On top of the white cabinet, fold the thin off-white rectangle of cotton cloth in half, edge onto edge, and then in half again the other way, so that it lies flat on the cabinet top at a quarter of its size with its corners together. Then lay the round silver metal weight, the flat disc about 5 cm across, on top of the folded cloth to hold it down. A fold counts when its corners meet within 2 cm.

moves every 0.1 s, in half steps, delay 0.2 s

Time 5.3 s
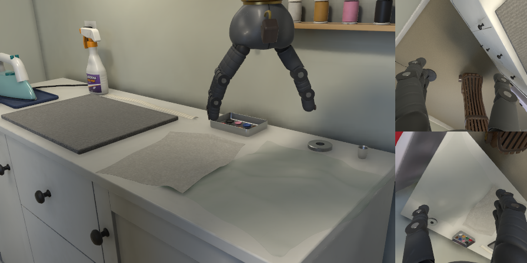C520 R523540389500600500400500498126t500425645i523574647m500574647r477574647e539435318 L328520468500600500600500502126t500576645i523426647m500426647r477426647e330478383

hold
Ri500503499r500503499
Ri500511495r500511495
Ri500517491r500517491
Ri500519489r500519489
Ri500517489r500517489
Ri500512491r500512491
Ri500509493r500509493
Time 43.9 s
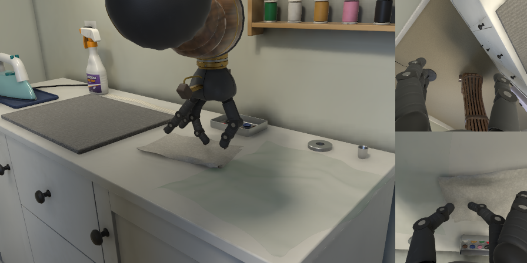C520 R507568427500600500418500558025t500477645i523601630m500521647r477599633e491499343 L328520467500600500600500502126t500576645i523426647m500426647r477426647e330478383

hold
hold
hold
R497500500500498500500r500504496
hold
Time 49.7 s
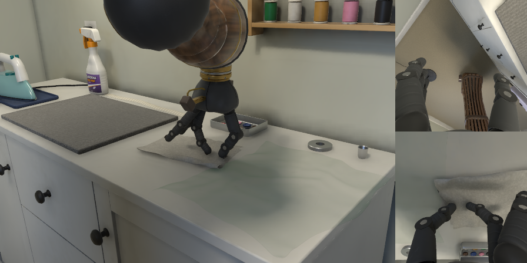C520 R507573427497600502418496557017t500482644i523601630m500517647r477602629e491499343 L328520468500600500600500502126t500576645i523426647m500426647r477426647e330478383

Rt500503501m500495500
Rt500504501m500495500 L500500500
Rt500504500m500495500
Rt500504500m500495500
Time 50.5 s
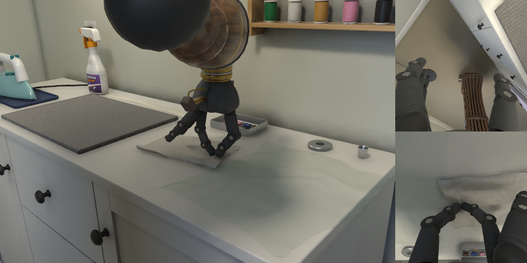C520 R508573426497600502418496557000t500491645i523601630m500507647r477602629e491499343 L328520467500600500600500502126t500576645i523426647m500426647r477426647e330478383

Rt500506497i500499500m500489495r500497502 L500500500
Rt500508496i500495504m500486493r500494505
Ri500493506r500494505
Ri500494505r500494505
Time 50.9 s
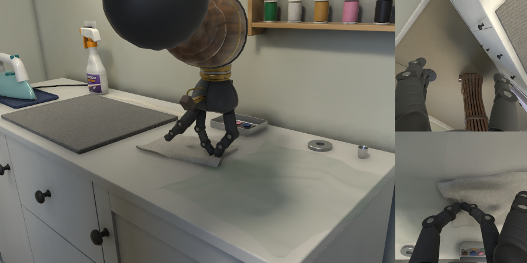C520 R507573427497600502418496557000t500491645i523600631m500506648r477602630e491499343 L328520468500600500600500502126t500576645i523426647m500426647r477426647e330478383

Ri500496503m500487494r500494505
Ri500496503r500493505
Rr500493504 L503500500
Rr500494504
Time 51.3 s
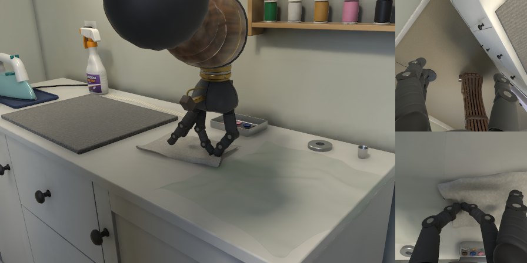C520 R507573427496600502418496557000t500491645i523591638m500505648r477594636e491499344 L328520468500600500600500502126t500576645i523426647m500426647r477426647e330478383

Rr500493504 L504498502
R501504499r500493504
R500498500t500506498m500490495r500496502
R501494499497500497500t500498499i500504497m500500497r500506496
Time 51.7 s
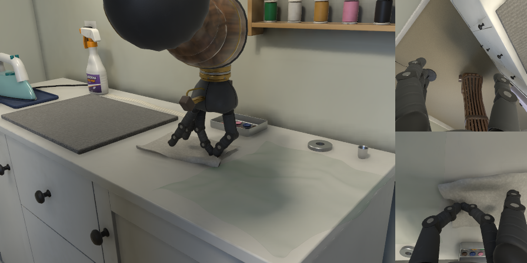C520 R507573427496600502418495557000t500492645i523590640m500505647r477586641e491499343 L328520468500600500600500502126t500576645i523426647m500426647r477426647e330478383

R501488499497500494500t500488500i500508494m500512499r500513491
R499482499497500494500t500485500m500517499r500515490
R499486499t500486501r500514489 L499500499
R499492501499500499500i500504497r500508494 L499500499
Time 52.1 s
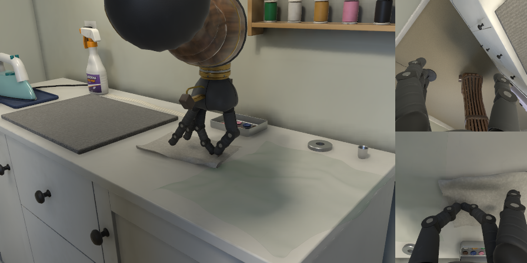C520 R507572427498600501418498557000t500490644i523591638m500507646r477588640e491500343 L328520468500600500600500502126t500576645i523426647m500426647r477426647e330478383

Ri500504496r500505496
Rt500498500i500504496
hold
Ri500507494
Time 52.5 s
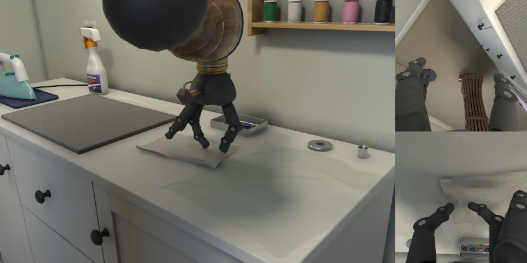C520 R507570427500600500418500557027t500477645i523598633m500522646r477602630e491500344 L328520468500600500600500502126t500576645i523426647m500426647r477426647e330478383

hold
hold
Ri500502498
hold
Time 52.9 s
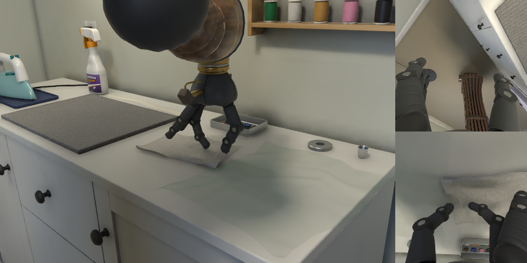C520 R507570426500600500418500558028t500476645i523602630m500522646r477602629e491500343 L329520467500600500600500502126t500576645i523426647m500426647r477426647e330478383

R497500503
R497500503
R499500501
hold
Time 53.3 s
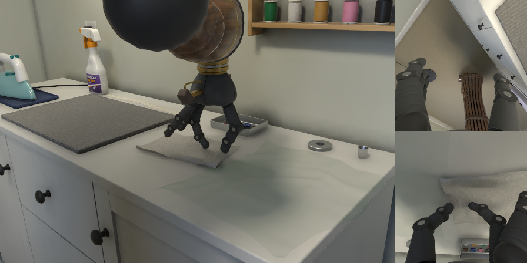C520 R507570427500600500418500557028t500476645i523603629m500522646r477602629e490500344 L328520468500600500600500502126t500576645i523426647m500426647r477426647e330478383

L503500500
hold
hold
R497502503500502500500
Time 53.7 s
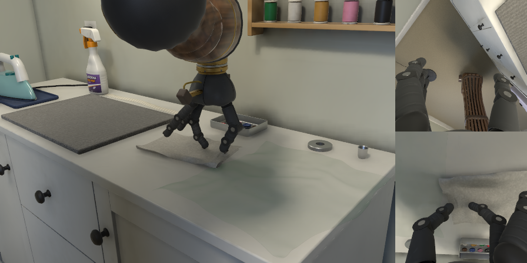C520 R507571428500600500418500557028t500476645i523603629m500522646r477602629e490500344 L328520468500600500600500502126t500576645i523426647m500426647r477426647e330478383

R493508510500504500500 L499498499
R494514511 L500500500
R498518504
R500516500 L501500501
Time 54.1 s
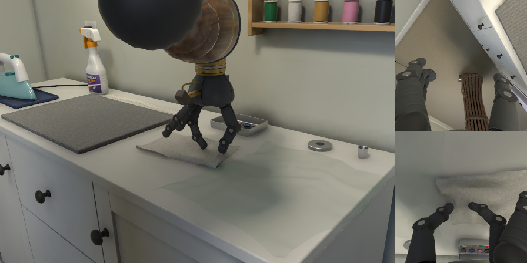C520 R506571428500600500419500558028t500476645i523603629m500522646r477602629e489499346 L328520467500600500600500502126t500576645i523426647m500426647r477426647e330478383

R501510499
hold
R499508499m500500501
hold
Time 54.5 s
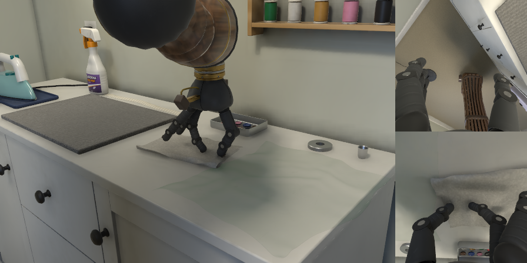C520 R506574429500600500419500559027t500477644i523603629m500522646r477602629e488499347 L328520468500600500600500502126t500576645i523426647m500426647r477426647e330478383

hold
hold
Rt500501501m500498501
R501506499t500504500m500496500
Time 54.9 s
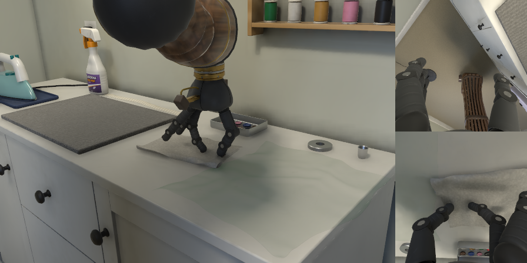C520 R506574429500600500419500559027t500477645i523603629m500521646r477602629e488500347 L328520468500600500600500502126t500576645i523426647m500426647r477426647e330478383

Rm500496500
R502508496t500505500m500495500
R500506497t500504500 L501498499
R497506500t500504500m500496500 L500500500
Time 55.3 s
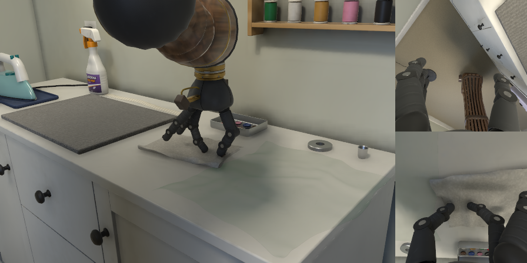C520 R506574429500600500419500559021t500479645i523603629m500518646r477602629e488499347 L328520468500600500600500502126t500576645i523426647m500426647r477426647e330478383

Rt500504500m500496500
Rm500496501
R499506499t500504501m500496501
Rm500496501 L500498500
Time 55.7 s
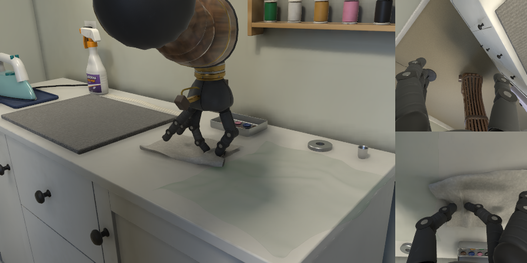C520 R506574429500600500419500559012t500484644i523603629m500513646r477602629e488499347 L328520468500600500600500502126t500576645i523426647m500426647r477426647e330478383

Rt500504500m500496500
Rt500504500m500495500 L501500501
Rt500505500m500495500 L504500502
Rm500495500
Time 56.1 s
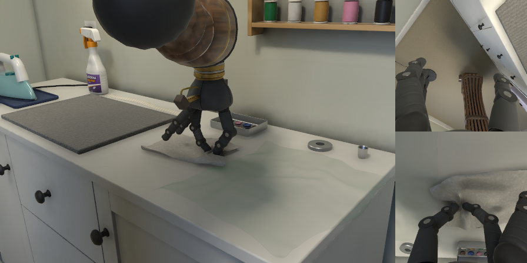C520 R506573430500600500419500559005t500487645i523603629m500509647r477602629e488499347 L328520467500600500600500502126t500576645i523426647m500426647r477426647e330478383

Rt500504500m500495500
R502508496t500503499i500499501m500495498
Rt500507497i500495504m500490495r500496504 L500500500
R502508496t500508497i500494505m500488495r500494505 L503502503
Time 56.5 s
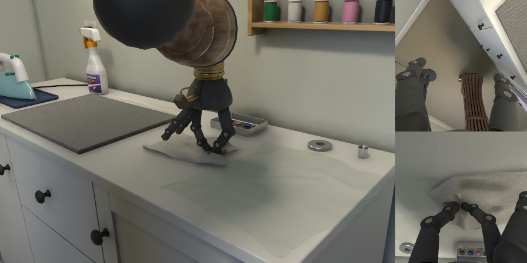C520 R506573430500600500419500558000t500489645i523603629m500507647r477602629e488499347 L328520468500600500600500502126t500576645i523426647m500426647r477426647e330478383

Ri500494505m500488495r500494505
Ri500494505r500494505
Ri500494505r500494505
Ri500493505r500493505
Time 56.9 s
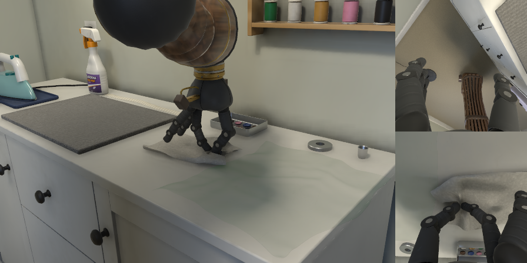C520 R506573430500600500419500559000t500489645i523597634m500507647r477597634e488499347 L328520468500600500600500502126t500576645i523426647m500426647r477426647e330478383

Ri500493505r500494504 L500498500
R500500500500500500500
R499494501i500495503r500496503
R496486501i500497501r500495503
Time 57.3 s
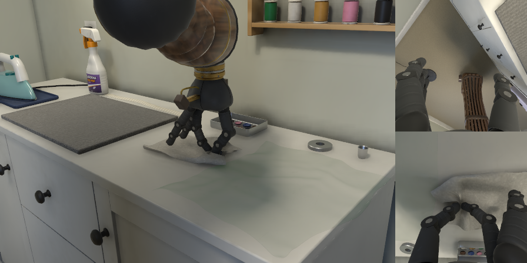C520 R506573429500600500419500559000t500489645i523590640m500507647r477590639e488500347 L328520468500600500600500502126t500576645i523426647m500426647r477426647e330478383

R491478503500502500500i500498501r500496502
R486472508i500497501r500499500 L499498496
R473470520i500495502r500499500
R458472534r500497502
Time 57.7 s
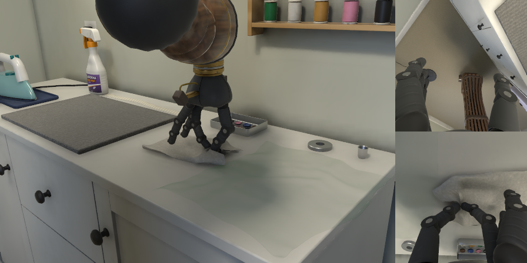C520 R505570430500600500420500560000t500489645i523586642m500507647r477585642e488500347 L329520468500600500600500502126t500576645i523426647m500426647r477426647e330478383

R451476541499500501500i500495502r500495502
R454480538i500496502 L499500501
R461488531r500498501
R470498520r500497501
